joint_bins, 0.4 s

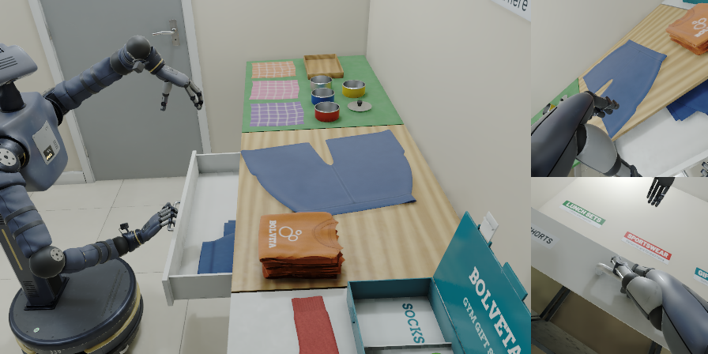R joints 37 38 -92 92 -85 -63 134, 542 -79 -3, 86 33 -39, 37 14 92, 0, tips 64 96 80, 23 80 104, 5 84 111, -13 78 106, -32 69 91. L joints 115 6 -78 65 -105 94 -123, 611 -20 435, 0 0 -100, -100 0 0, 96, tips 15 12 123, 21 -106 124, 4 -106 125, -13 -107 122, -28 -104 102. Torso joints 552. Base. Camera 919 -1390 1052, -3 83 -55, 100 0 -5

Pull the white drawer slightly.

122 134 121 143 126 117 119 1 128 128 128 128 128 128 128 128 128 128 128 128 128 128 128 128 128 128 128 128 128 128 255 128 128 128 128 128 128 128 128 128 128 128 128 128 128 128 128 128 128 128
